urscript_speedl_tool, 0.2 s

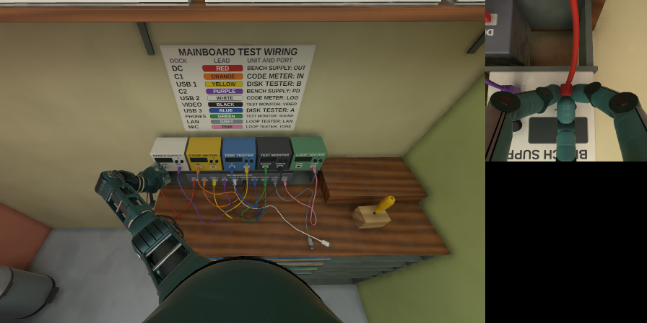R -340 651 490, -1 58 81, -87 -41 28, 3, tips 0 -13 152, 12 7 152, -2 1 147. Base. Head 0 50. Camera 814, 0 77 64, 100 0 0

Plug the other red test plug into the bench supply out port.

speedl(in_tool([-0.007, 0.000, 0.010, 0.00, 0.00, 0.00]), a=5)
rq_move(255)
set_thumb([0.000, 0.000, 0.000])
set_index([0.000, 0.000, 0.000])
set_middle([0.000, 0.000, 0.000])
set_base([0.000, 0.000, 0.00])
set_head([0.00, 0.00])
